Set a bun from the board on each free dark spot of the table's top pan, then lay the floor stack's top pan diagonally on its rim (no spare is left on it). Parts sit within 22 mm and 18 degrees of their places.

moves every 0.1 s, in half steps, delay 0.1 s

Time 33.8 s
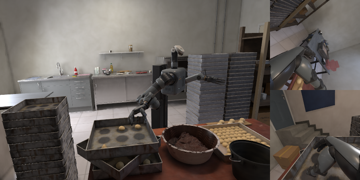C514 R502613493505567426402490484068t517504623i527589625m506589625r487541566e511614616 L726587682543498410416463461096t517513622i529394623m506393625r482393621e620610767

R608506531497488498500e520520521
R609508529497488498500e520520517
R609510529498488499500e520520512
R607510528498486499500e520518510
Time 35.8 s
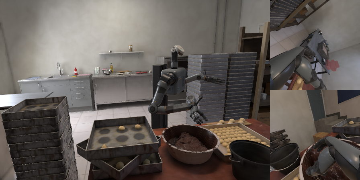C514 R617629522548560436426489434068t517504623i527589625m506589625r487541566e538634608 L726587682543498410416463461096t517513622i529394623m506393625r482393621e620611767

R589528554503480499500e530510497
R585530561503482499500e531510500
R580530565502482501500e528510503
R575532569502480501500e525510506
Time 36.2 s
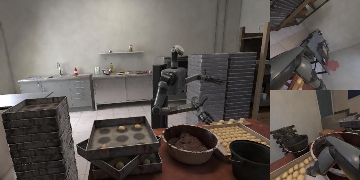C514 R637635535556561443435489425068t517504623i527589625m506589625r487541566e545637608 L726587682543498410416463461096t517513622i529394623m506393625r482393621e620610767

R570534573503480502500e521508508
R565534577503480502500e522506511
R562534582503480502500e518506513
R558536585503482502500e519506514
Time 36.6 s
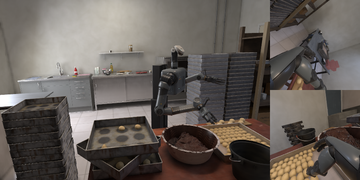C514 R650642550561563452445489417068t517504623i527589625m506589625r487541566e550638609 L726587682543498410416463461096t517513622i529394623m506393625r482393621e620611767

R556536585503482502500e519504514
R552538588502480504500e517504515
R548538590502480504500e517504510
R547536592503482502500e523504489
